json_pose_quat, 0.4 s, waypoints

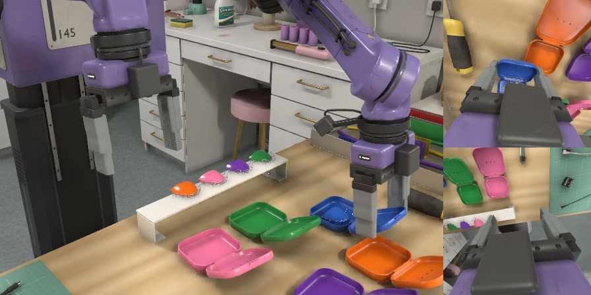R 492 -149 164, 14 0 -99, 0 -100 0, 94. L 695 128 39, 14 0 -99, 2 -100 0, 80. Camera 976 -450 429, -67 61 -42, 68 74 0
{"right": {"position": [0.492, -0.149, 0.164], "rotation": [0.002, 0.997, 0.001, 0.071], "gripper": 0.094}, "left": {"position": [0.695, 0.128, 0.039], "rotation": [0.000, 0.997, 0.012, 0.070], "gripper": 0.080}}

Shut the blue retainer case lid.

{"left": {"position": [0.688, 0.127, 0.051], "rotation": [-0.006, 0.977, 0.012, 0.213], "gripper": 0.076}}
